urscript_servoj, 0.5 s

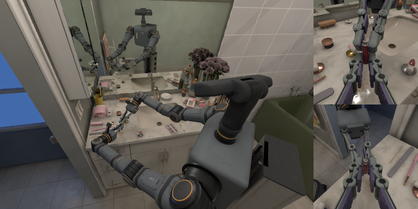R joints 54 8 38 66 -92 91, 668 -93 132, 7 88 -47, 100 -9 0, 10. L joints 49 -7 31 72 -72 85, 668 -72 99, 17 -95 -26, -98 -17 0, 9. Torso joints 730. Camera 94 393 865, 40 -67 -62, -84 -54 4
servoj([0.9411, 0.1341, 0.6570, 1.1606, -1.6030, 1.5883]) # right
rq_move(232) # right
servoj([0.8622, -0.1220, 0.5450, 1.2624, -1.2602, 1.4837]) # left
rq_move(234) # left
set_torso([0.730])

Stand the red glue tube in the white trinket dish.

servoj([0.9416, 0.1343, 0.6563, 1.1601, -1.6014, 1.5876]) # right
rq_move(237) # right
servoj([0.8574, -0.1222, 0.5553, 1.2592, -1.2601, 1.4819]) # left
rq_move(188) # left
